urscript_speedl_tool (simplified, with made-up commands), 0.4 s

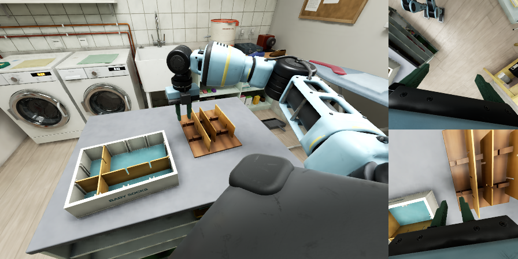R -40 341 474, 1 100 -1, 95 0 32, 29. L -434 179 -201, 0 100 0, -69 0 -72, 110. Base. Head -46 41. Camera 470, 0 65 76, 100 0 0

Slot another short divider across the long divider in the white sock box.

right: speedl(in_tool([0.073, 0.197, 0.021, 0.00, 0.00, 0.01]), a=5)
right: rq_move(188)
left: speedl(in_tool([0.000, 0.000, 0.000, 0.00, 0.00, 0.00]), a=5)
left: rq_move(0)
set_base([0.000, 0.000, 0.000])
set_head([0.00, 0.00])
